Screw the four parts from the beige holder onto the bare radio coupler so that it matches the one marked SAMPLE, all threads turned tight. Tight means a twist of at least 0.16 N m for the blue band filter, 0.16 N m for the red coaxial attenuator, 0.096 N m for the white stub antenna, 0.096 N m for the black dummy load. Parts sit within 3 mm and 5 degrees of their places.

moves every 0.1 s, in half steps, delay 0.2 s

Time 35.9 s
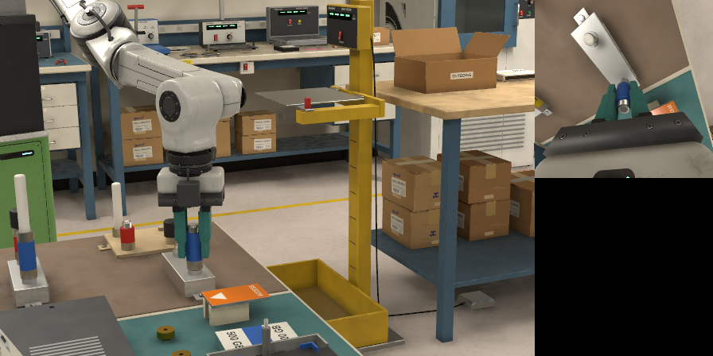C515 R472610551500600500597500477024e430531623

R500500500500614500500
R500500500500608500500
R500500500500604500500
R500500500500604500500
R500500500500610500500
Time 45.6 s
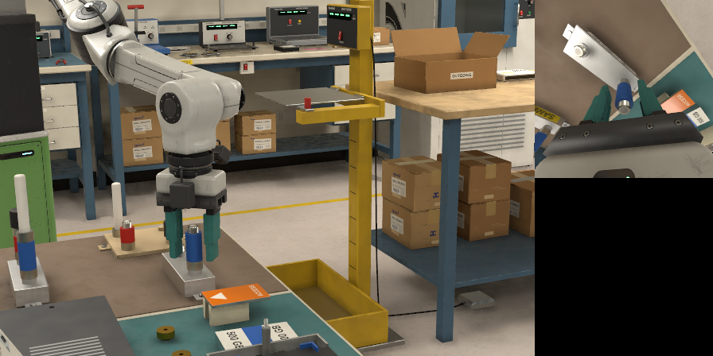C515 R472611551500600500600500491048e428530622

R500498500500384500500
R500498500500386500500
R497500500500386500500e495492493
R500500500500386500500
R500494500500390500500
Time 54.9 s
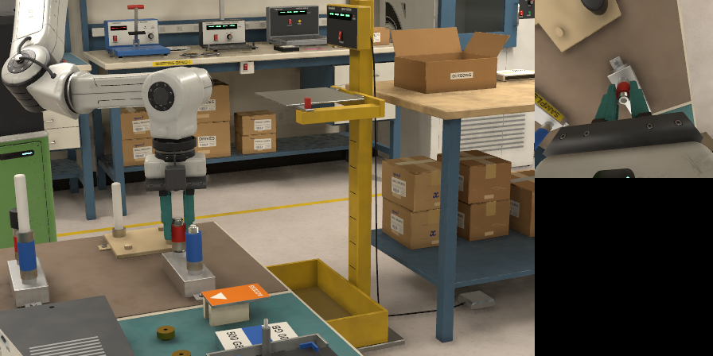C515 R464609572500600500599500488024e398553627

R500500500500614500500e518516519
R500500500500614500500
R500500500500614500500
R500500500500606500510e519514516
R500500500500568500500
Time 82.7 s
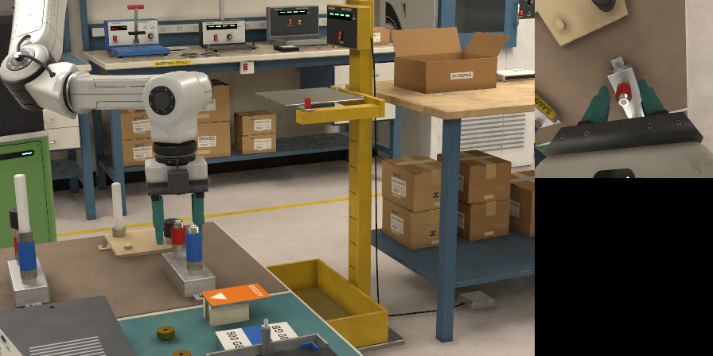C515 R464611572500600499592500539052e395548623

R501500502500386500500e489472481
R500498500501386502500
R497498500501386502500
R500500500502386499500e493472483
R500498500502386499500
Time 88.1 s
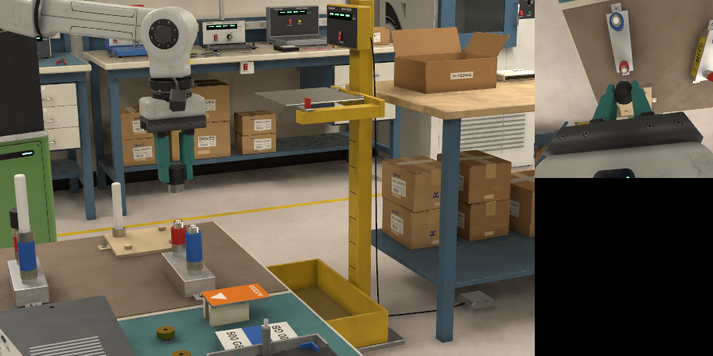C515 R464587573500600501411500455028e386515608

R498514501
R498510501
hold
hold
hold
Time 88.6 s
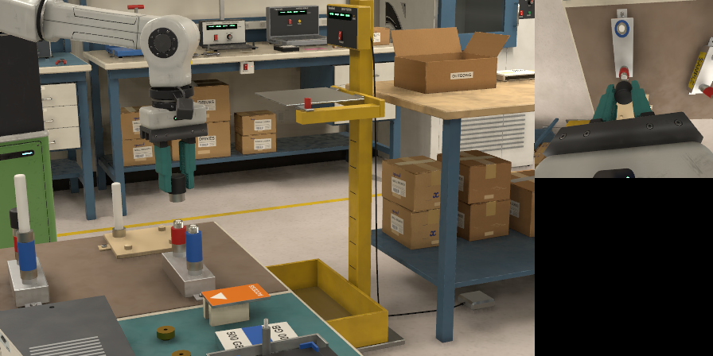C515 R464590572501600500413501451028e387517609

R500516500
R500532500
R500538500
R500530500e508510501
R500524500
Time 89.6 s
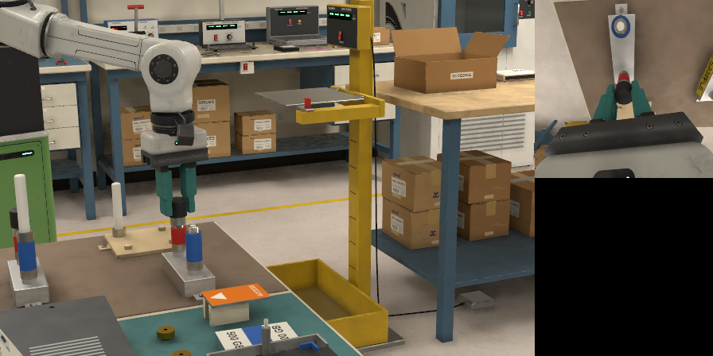C515 R464599572500600500413500451028e389521610

hold
R500504500500546500500
R500504500500592500500
R500506500500614500500e500522507
R500506500500616500500
R500506500500616500500
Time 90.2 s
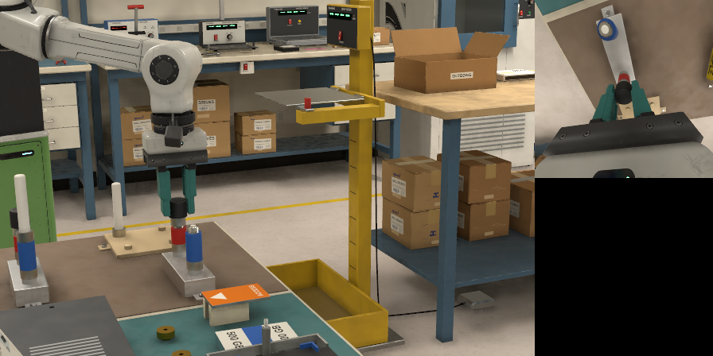C515 R464599572500600500400500501028e389524611

R500506500500616500500e500526510
R500504500500616500500
R500504500500616500500
R500504500500616500500e504526512
R500504500500616500500
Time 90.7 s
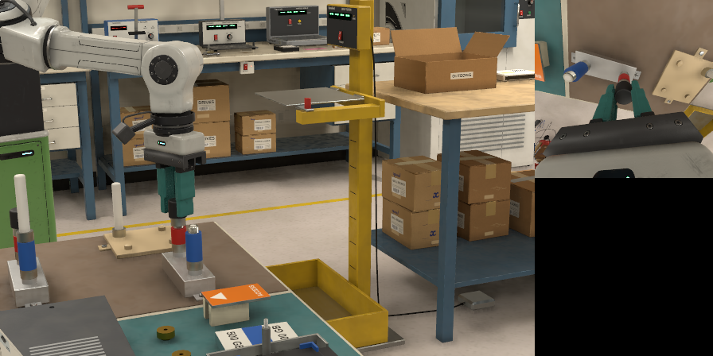C515 R463599572500600500442500581028e389531613

R500504500499618498500
R502502499499618498500e505528514
R502502499500616500500
R502502499500616500500
R502502499499616498500e509530516
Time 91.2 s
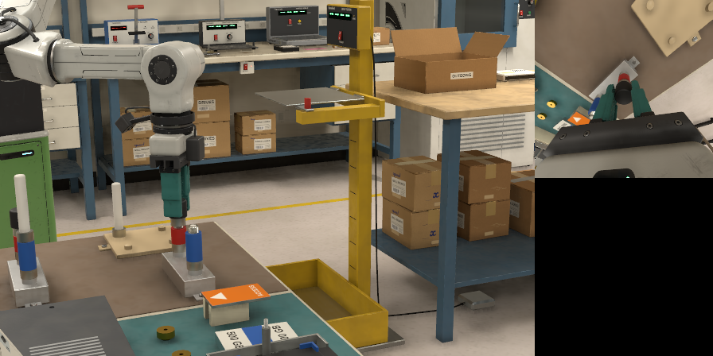C515 R463599572500600500542500591028e390537617

R502500499499616498500
R502500499499616498500
R502500499499616498500e514528517
R502500499499616498500
R500500497500616500500
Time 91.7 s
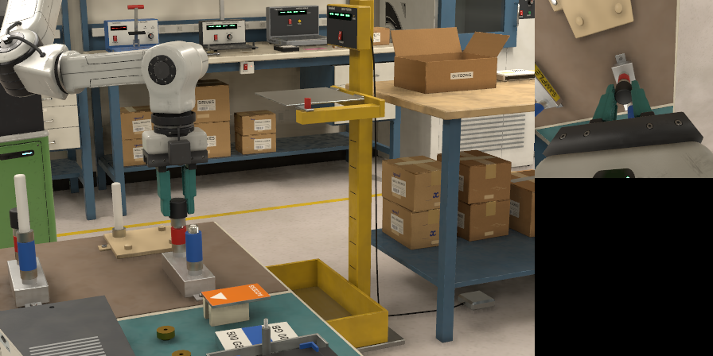C515 R464599572500600500600500510028e393545621

R500500497498616501500e518524519
R500500497497616500500
R499500498498616501500
R499500498500608500510e520520518
R499500498500568500500
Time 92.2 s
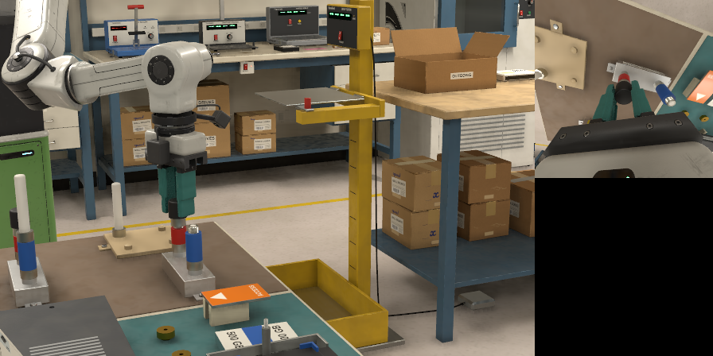C515 R464600572500600500549501413028e399552626

R500500500498526501500
hold
R500500500500500500500
hold
hold
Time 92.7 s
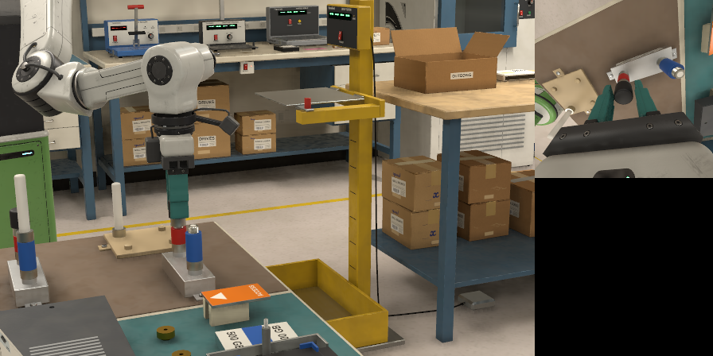C515 R464600572500600500520500402038e400553628

hold
R501498502500454500500
R501498502500408500500e481482484
R500498500500386500500
R497500500500386500500e478474479
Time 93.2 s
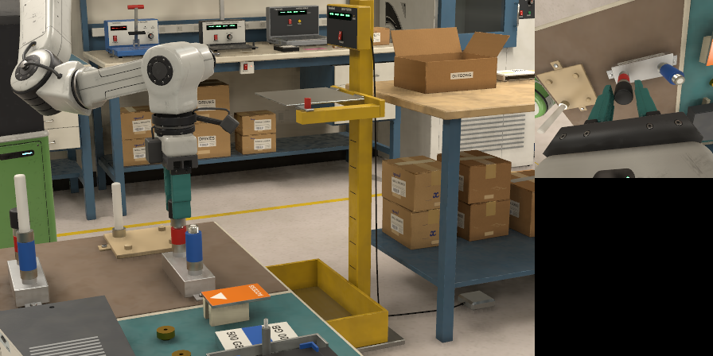C515 R464600572500600500550500414038e399552626

R498500501500386500500
R499498498500386500500
R500500500500386500500e482472478
R500498500500386500500
R498498501502386499500
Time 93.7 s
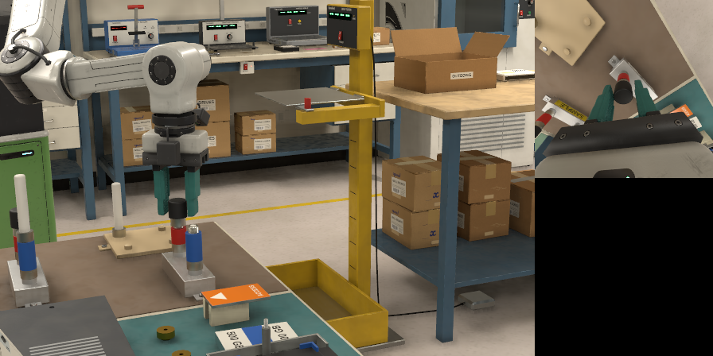C515 R464600572500600499600500500038e394545621

R500498500502386499500e487470482
R500500500500386500500
R500498500500386500500
R500500500500386500500e491470484
R500498500500386500500
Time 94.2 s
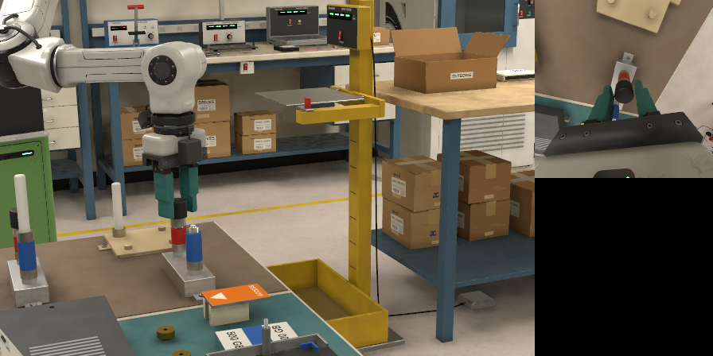C515 R464600572500600500542500591038e390538617

R500498500500386500500
R500498500500386500500e498472487
R498500501500386500500
R500498500500386500500
R500500500500386500500e498472490
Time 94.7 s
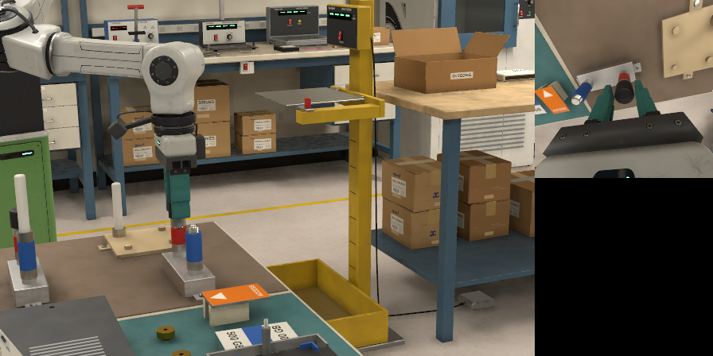C515 R464600572500600500452500587038e389530613

R500498500500386500500
R498498501500386500500
R501500502500386500500e500478493
R500498500500386500500
R500498500500386500462
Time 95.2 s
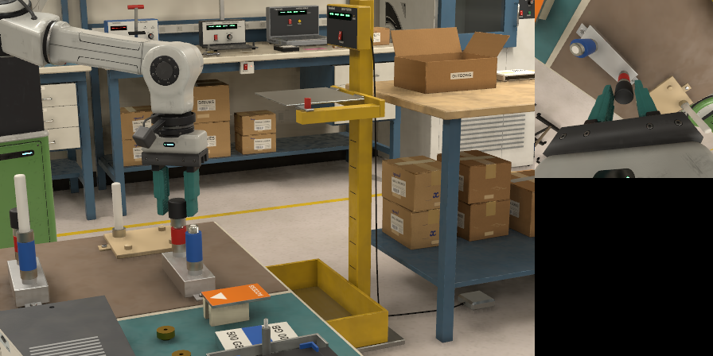C515 R464600572500600500400500503038e389524611

R500500500500386500500e501478494
R500500500500402500500
R500498500500478500500
R498498501502562499500
R498500501502606499500e498518504
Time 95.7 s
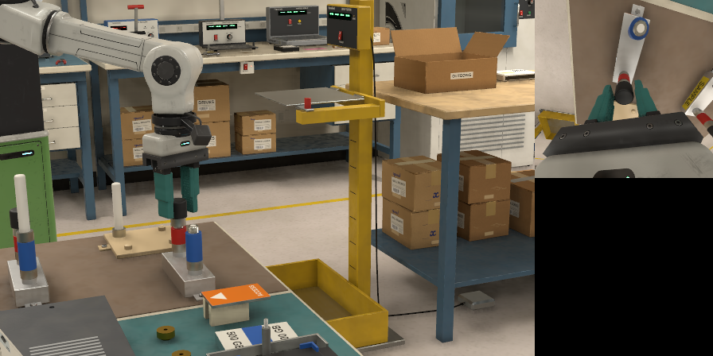C515 R464600572500600500422500437029e389520610

R498500501500616500500
R501500502500616500500
R501500502500614500500e500520507
R501500502500614500500
R501500502500614500500
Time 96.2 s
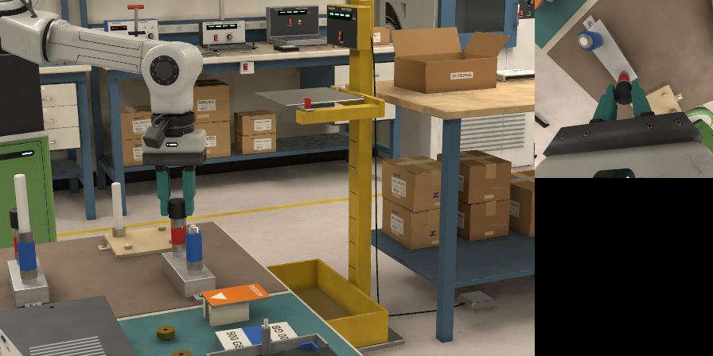C515 R464600572500600500406500535028e389525611

R501500502500614500500e500524510
R501500502499614498500
R503500500499614498500e502524510
R503500500500616500500
R503500500500616500500
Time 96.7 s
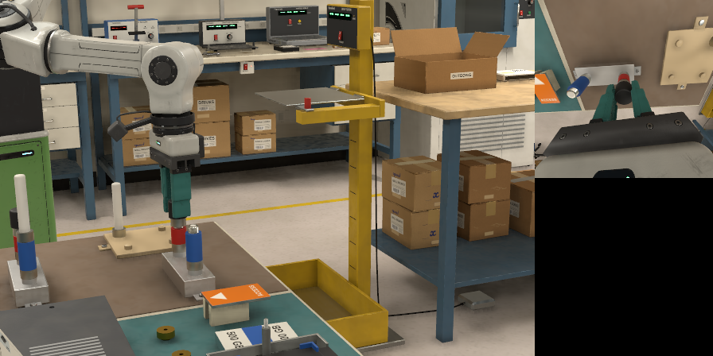C515 R463600572500600500473500596028e389532614

R503500500499614498500e505526511
R503500498499614498500
R503500498499614498500
R503500498497614500500e511530516
R503500498499614498500
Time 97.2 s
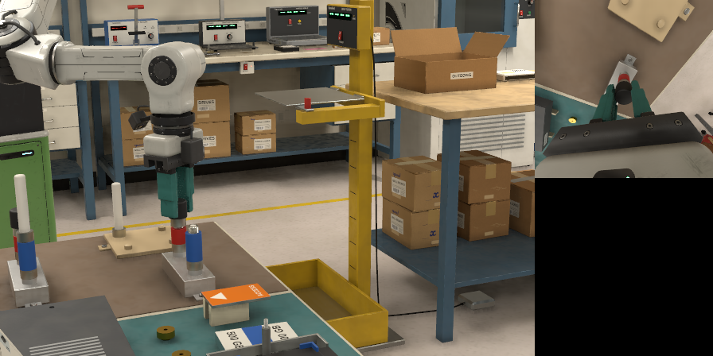C515 R463600572500600500569500572028e391539617

R502500496499616498500e513526515
R502500496498616501500
R500500497498614501500
R500500497498614501500e518526519
R500500497498614501500
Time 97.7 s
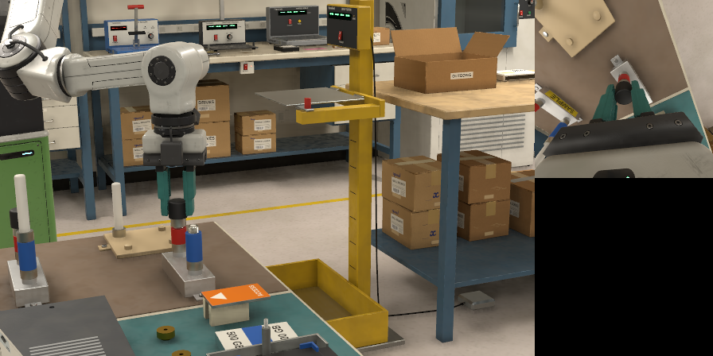C515 R464600572500600500594500466028e394547622

R500500497498614501500e518522519
R499500498498616501500
R499500498500616500500
R499500498500614500500e520518518
R499500498500606500510
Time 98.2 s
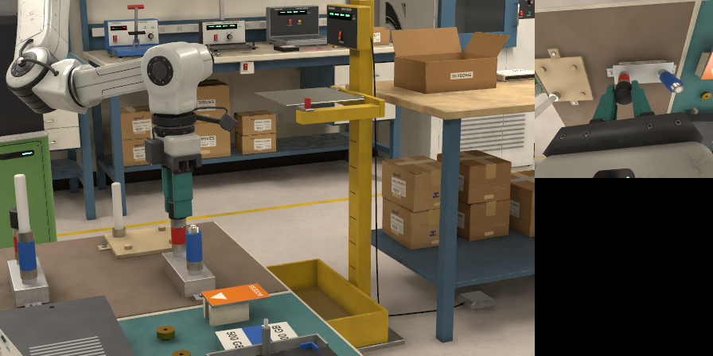C515 R464600572500600500528500404028e400553627

R499500498500568500500
R497500500500528500500
hold
hold
hold
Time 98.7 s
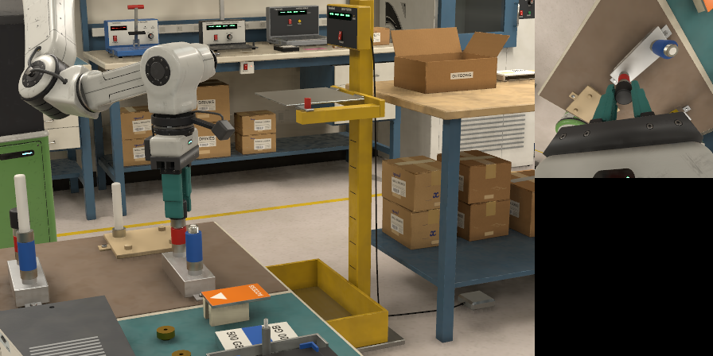C515 R464600572500600500477500403033e402555630

hold
hold
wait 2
R501500502500454500500
R501500502500408500500e482482481
R499498498500388500500
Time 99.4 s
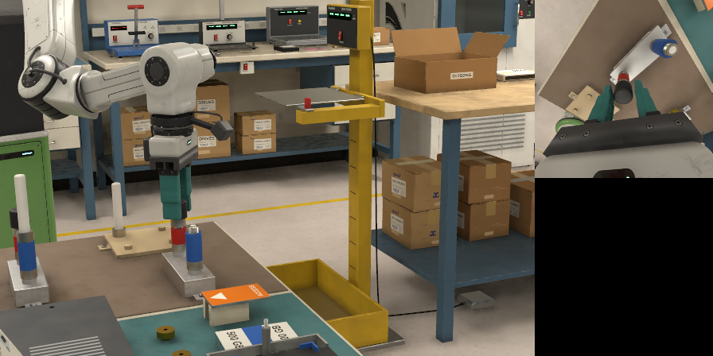C515 R464600572500600500489500401038e402555630

R499498498500386500500
R500500500500386500500e478476479
R500500500500386500500
R497498500500386500500
R501498502500386500500e481474479
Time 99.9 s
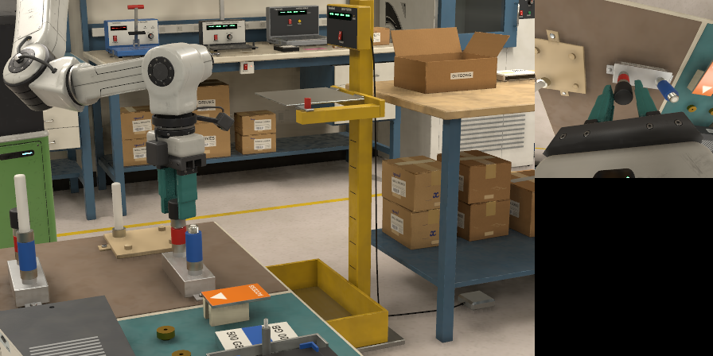C515 R464600572500600500580500439038e396549624

R500498500500388500500
R499498498500388500500
R500500500500386500500e487470482
R500500500500386500500
R498498501500386500500
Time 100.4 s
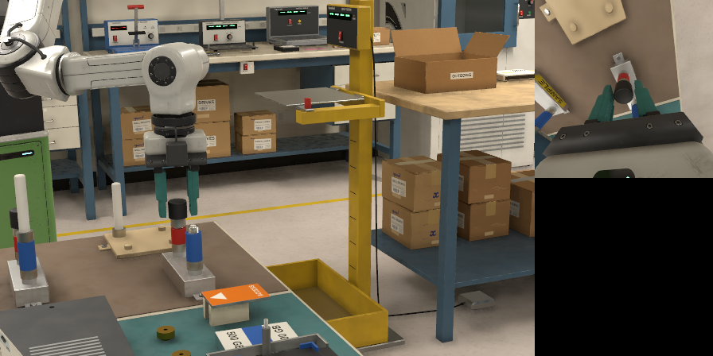C515 R464600572500600499588500547038e392542619

R500498503500386500500e490472482
R500498500500386500500
R500498500501388502500
R500500500501388502500e495468486
R500500500500386500500
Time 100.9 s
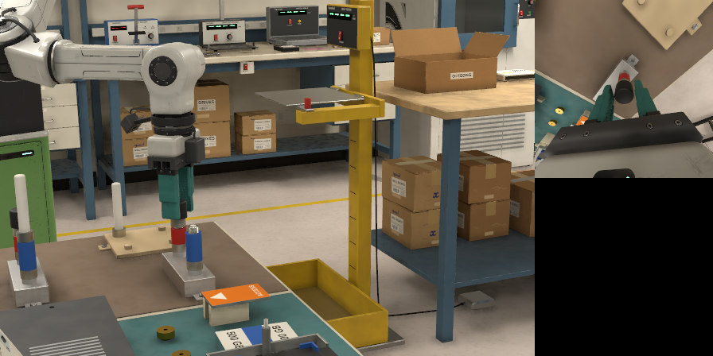C515 R464600572500600500505500600038e390535615

R500498500500386500500
R501498502500386500500
R500498500500386500500e498472490
R497500500500386500500
R500498500500386500500
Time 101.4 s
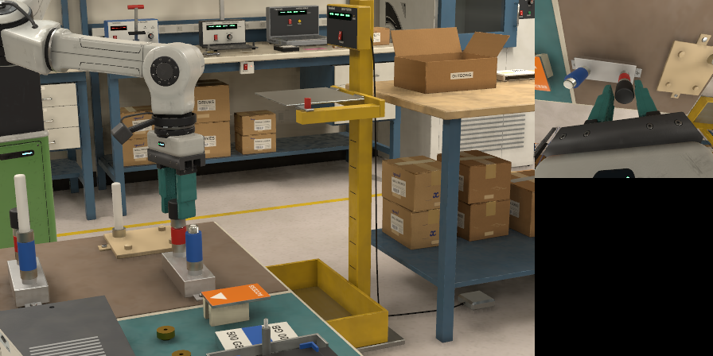C515 R464600572500600500416500555038e389528612

R501500502502388499500e501476492
R500498500500388500500
R499498498500386500462
R500500500500386500500
R500498500500402500500e503482493
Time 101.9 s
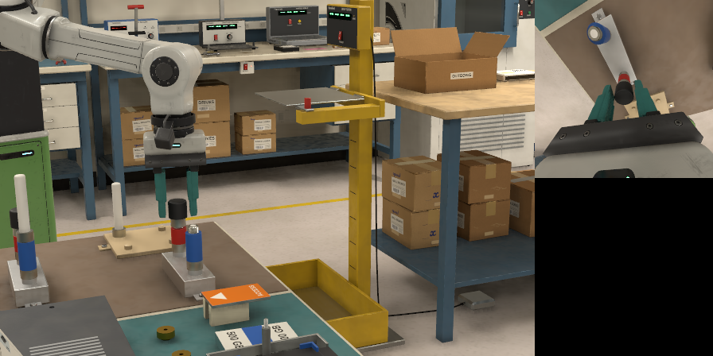C515 R464600572500600500410500456038e389522610

R500500503500478500500
R500498500500562500500
R498500501500606500500e496514505
R498500501500614500500
R500500500500614500500
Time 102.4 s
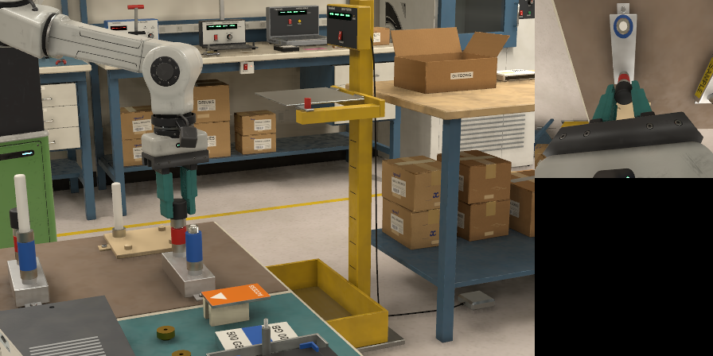C515 R464600572500600500403500478028e389522610

R501500502500616500500
R501500502500616500500e500520507
R501500502500614500500
R501500502500614500500
R501500502500614500500e502524510
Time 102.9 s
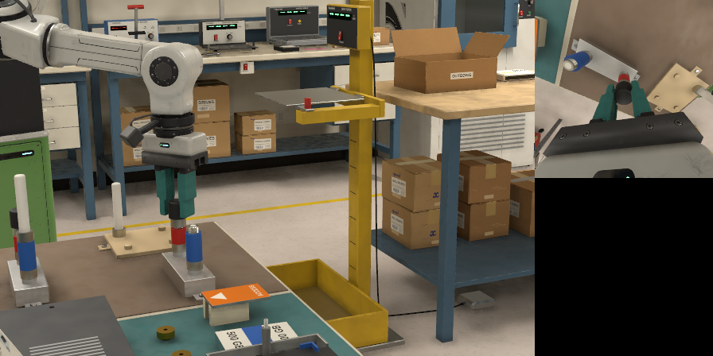C515 R464600572500600500424500566028e389527612

R503500500500614500500
R503500500500614500500
R502500499499614498500e505526511
R502500499499614498500
R502500499499616498500
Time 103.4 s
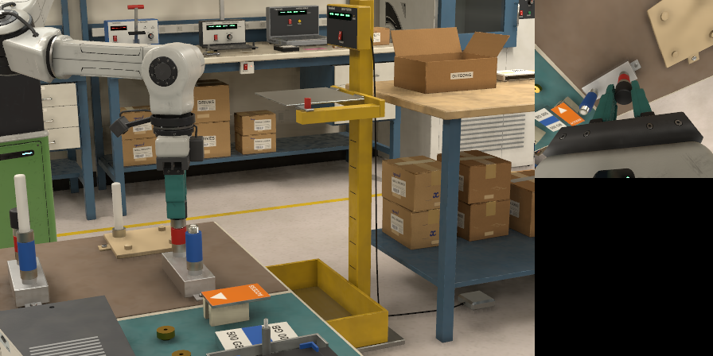C515 R463600572500600500528500596028e389534615

R503500498499616498500e509528513
R503500498499614498500
R503500498499614498500
R500500497500614500500e514528517
R500500497500614500500
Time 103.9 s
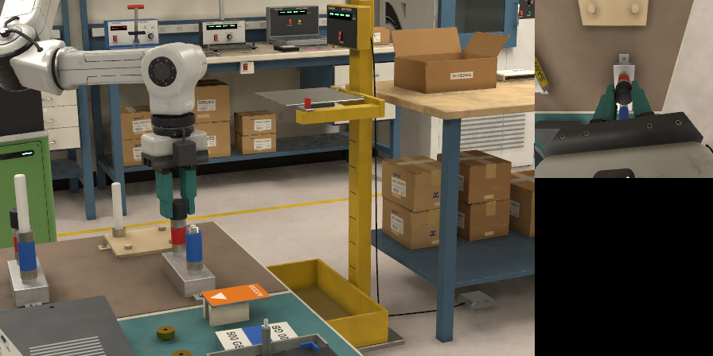C515 R464600572500600500597500524028e392542619

R500500497498616501500e514524517
R500500497498616501500
R500500497498614501500
R500500497498614501500e518522519
R499500498498614501500
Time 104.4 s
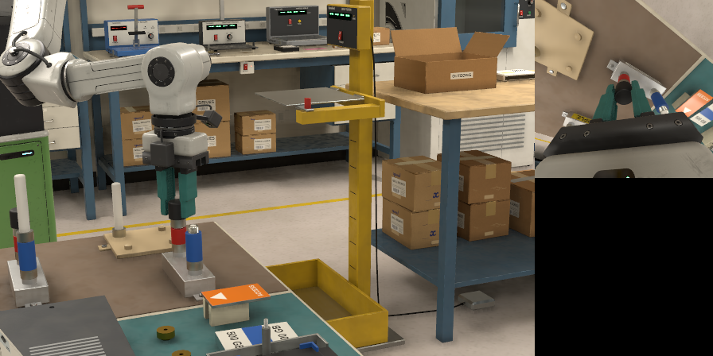C515 R464600572500600500577500436028e396549624

R499500498500614500500
R499500498500616500500e521520520
R499500498500608500510
R499500498500568500500
R497500500500526500500
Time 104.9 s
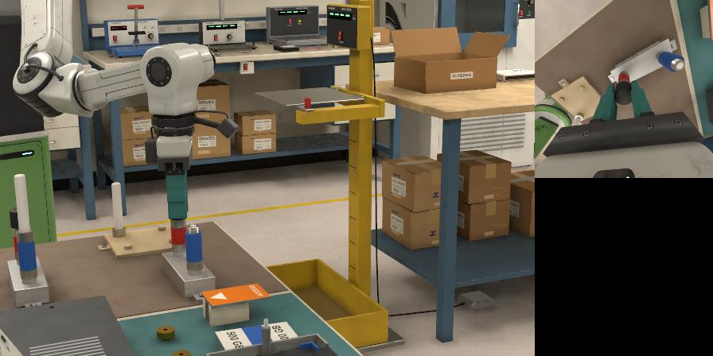C515 R464600572500600500478500402028e402555629

hold
R500500500
hold
hold
hold
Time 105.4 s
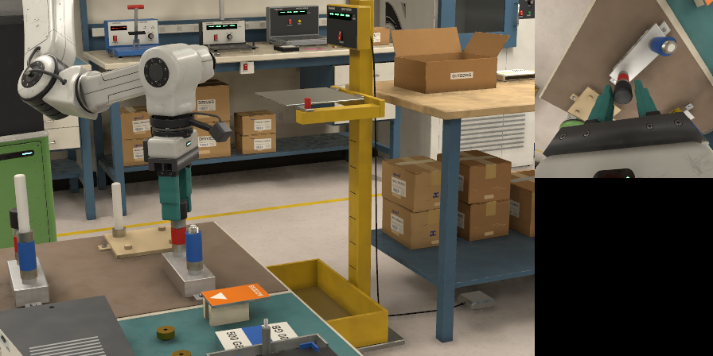C515 R464600572500600500473500404038e402555630

R501498502500454500500
R501498502500408500500e482482481
R500498500498386501500
R497500500500386500500e477476477
R500500500500386500500
R499500498500386500500e480474478
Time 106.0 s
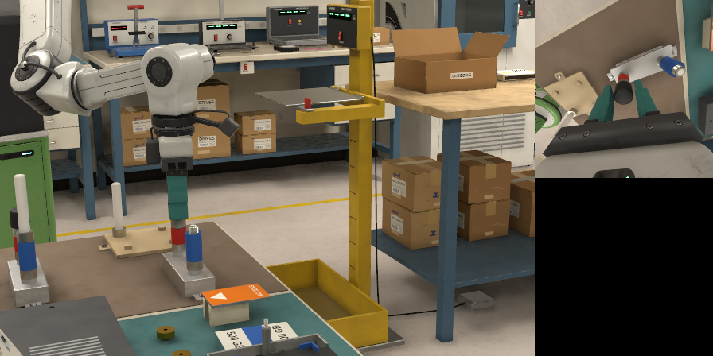C515 R464600572500600500536500407038e398551626

R500500500500384500500
R500498500500384500500
R500498503500386500500e483472480
R500498500500386500500
R497498500501386502500
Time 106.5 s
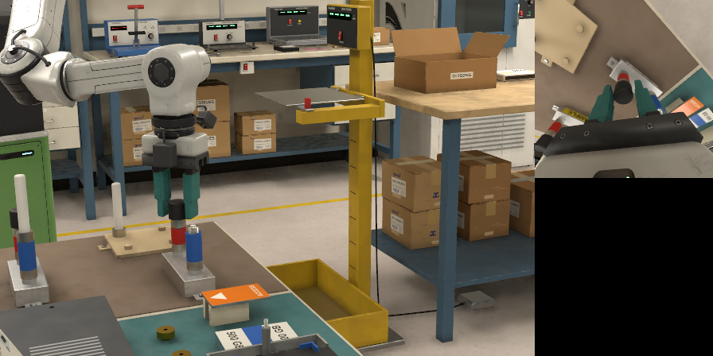C515 R464600572500600499599500485038e393545621

R500500500501386502500e490470482
R500500500502386499500
R500498500502386499500e489468484
R500498500500386500500
R500498500500384500500
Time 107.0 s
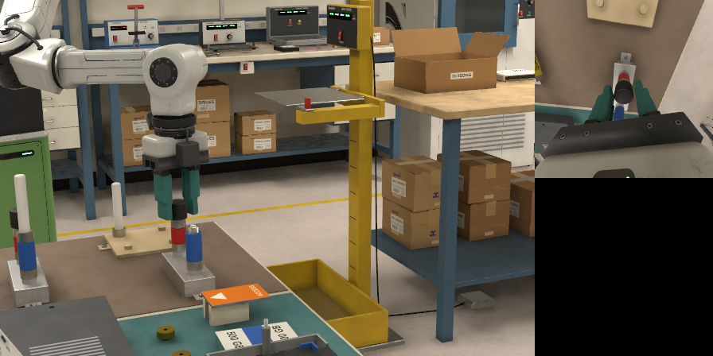C515 R464600572500600500563500577038e390537616

R498500501500384500500e492472486
R500498500500386500500
R500498500500386500500
R501498502500386500500e498474490
R500498500500386500500
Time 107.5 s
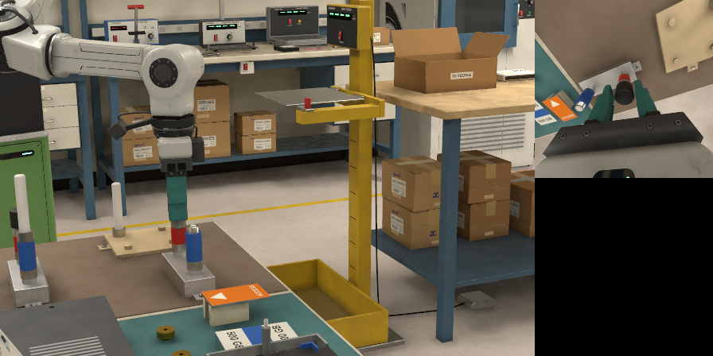C515 R464600572500600500455500589038e389530613

R498500501500386500500
R500500500500384500500e501476492
R500500500500384500462
R500498500500386500500
R500500503500402500500e498478494
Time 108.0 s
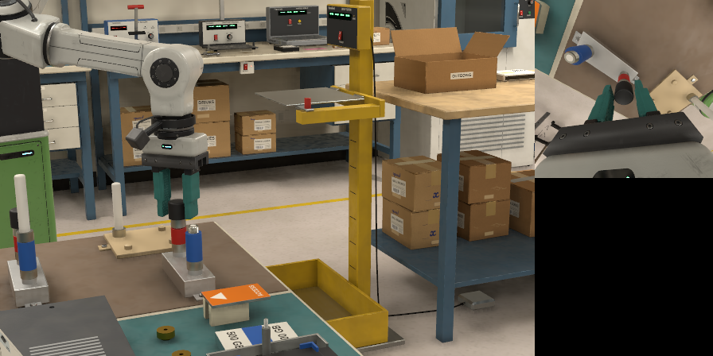C515 R464600572500600500401500516038e389524611

R500498500500478500500
R500498500500562500500
R500498500500606500500
R500498500500616500500e497520507
R500498500499616498500
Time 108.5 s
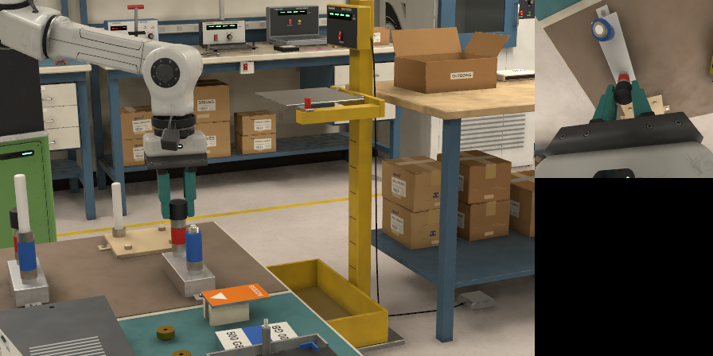C515 R464601572500600500400500497028e389524611

R500498500499614498500
R502498499500614500500e502524510
R502498499500616500500
R502498499499616498500e501522509
R500498500499614498500
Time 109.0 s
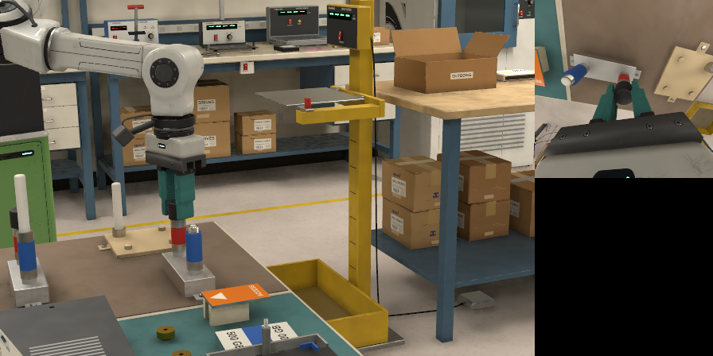C515 R464601572500600500457500590028e389530613

R500498500500614500500
R502498499500614500500e506526513
R502498499500614500500
R500498500499616498500e506524513
R500498500497616500500
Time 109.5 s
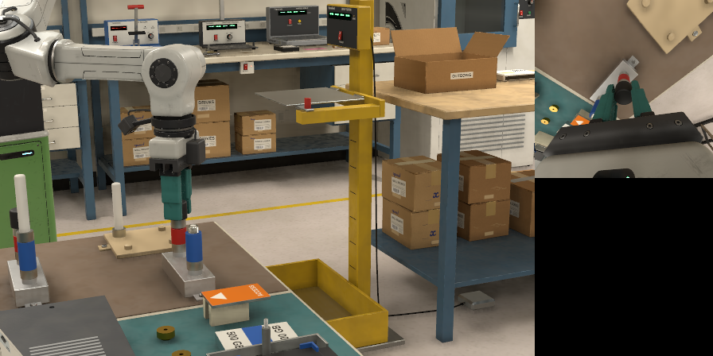C515 R464601572500600500556500583028e390537616

R500498500500614500500
R502498499500614500500e513528515
R500498500498614501500
R500498500500614500500
R500498500500616500500e517524517
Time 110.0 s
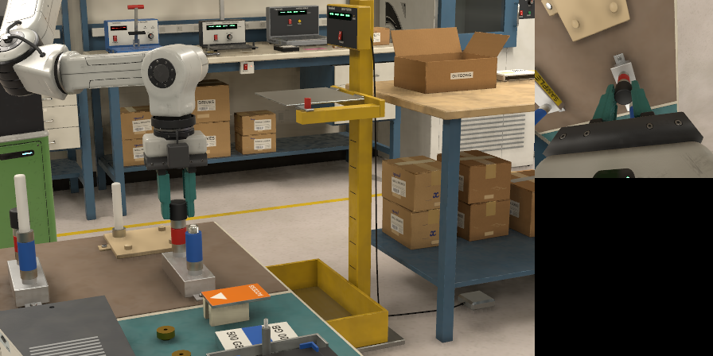C515 R464601572500600500600500503028e393545621

R500498500498616501500
R500498500500614500500e519520516
R500498500500614500500
R500498500500614500500
R500498500500614500500e521518517
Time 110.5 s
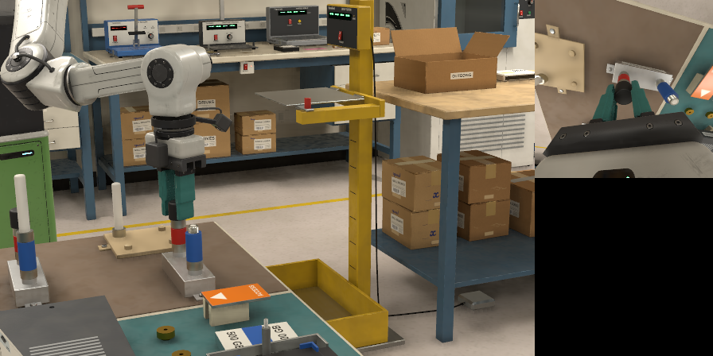C515 R464601572500600500553500415028e398551626

R500498500500608500510
R500498500500568500500
R500498500500526500500
hold
hold
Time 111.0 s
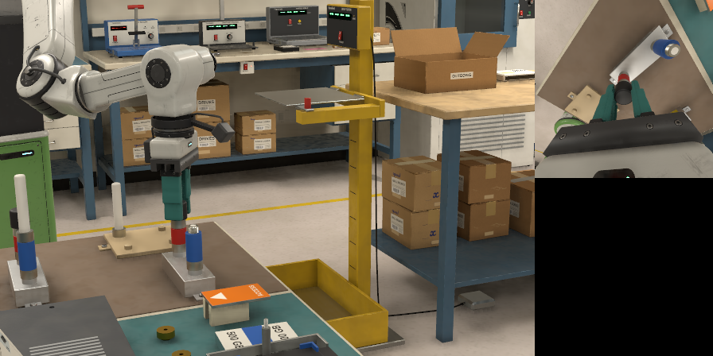C515 R464601572500600500473500404031e402555630

hold
hold
hold
R500500500500454500500
R500500500500408500500e482482481
R500498500500386500500
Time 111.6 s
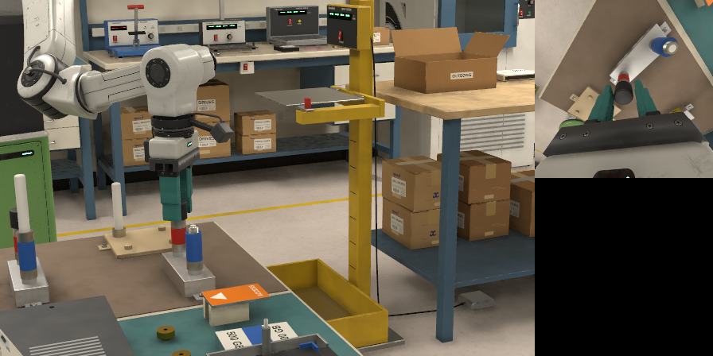C515 R464601572500600500477500403038e402555629

R500498500500386500500e477476477
R500500500500386500500
R498500501500386500500e480474478
R498500501500386500500
R500498500500386500500
